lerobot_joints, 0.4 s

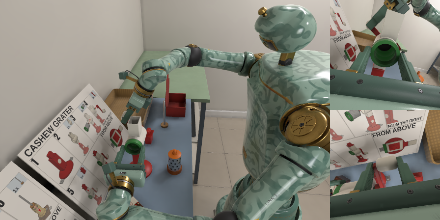R joints 112 0 -89 71 -142 100 41, 633 53 1016, 53 1 -85, 2 -100 -1, 47. L joints 50 28 -12 69 -88 105 -107, 580 187 975, 2 -99 10, -100 -2 5, 57. Torso joints 240. Base. Camera 412 663 1436, 10 -84 -53, -99 -12 -1
{"right_j1.pos": 111.7, "right_j2.pos": 0.2, "right_j3.pos": -89.1, "right_j4.pos": 71.3, "right_j5.pos": -142.1, "right_j6.pos": 99.6, "right_j7.pos": 40.8, "right_grip.pos": 42, "left_j1.pos": 49.6, "left_j2.pos": 27.5, "left_j3.pos": -11.8, "left_j4.pos": 69.2, "left_j5.pos": -88.3, "left_j6.pos": 105.4, "left_j7.pos": -107.2, "left_grip.pos": 52, "t1.pos": 239.9, "forward.pos": 0.0, "left.pos": 0.0, "turn_left.pos": 0.0}

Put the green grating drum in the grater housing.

{"right_j1.pos": 111.7, "right_j2.pos": 0.0, "right_j3.pos": -89.2, "right_j4.pos": 71.2, "right_j5.pos": -142.1, "right_j6.pos": 99.7, "right_j7.pos": 41.0, "right_grip.pos": 38, "left_j1.pos": 46.2, "left_j2.pos": 27.5, "left_j3.pos": -9.1, "left_j4.pos": 75.9, "left_j5.pos": -89.3, "left_j6.pos": 98.8, "left_j7.pos": -52.1, "left_grip.pos": 62, "t1.pos": 239.4, "forward.pos": 0.0, "left.pos": 0.0, "turn_left.pos": 0.0}
